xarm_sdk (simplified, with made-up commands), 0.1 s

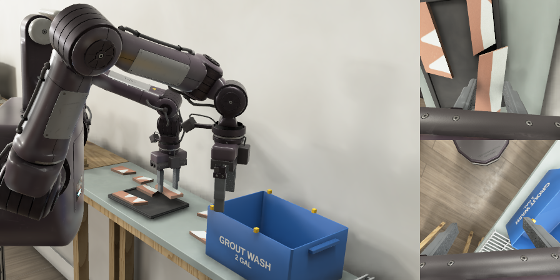R 449 -105 271, 0 0 -100, 31 95 0, 110. L 351 500 58, 0 0 -100, 88 47 0, 44. Base. Camera 290 -1174 695, 11 96 -27, 99 -10 5
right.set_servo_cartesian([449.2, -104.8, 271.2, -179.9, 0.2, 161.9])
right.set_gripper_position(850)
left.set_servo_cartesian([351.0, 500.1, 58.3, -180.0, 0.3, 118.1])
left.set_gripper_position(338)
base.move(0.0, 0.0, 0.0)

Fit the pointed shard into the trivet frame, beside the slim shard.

right.set_servo_cartesian([449.3, -104.6, 271.2, -179.9, 0.2, 161.9])
left.set_servo_cartesian([349.1, 496.1, 52.9, -179.9, 0.3, 126.4])
left.set_gripper_position(263)
base.move(-0.1, 0.1, 0.0)
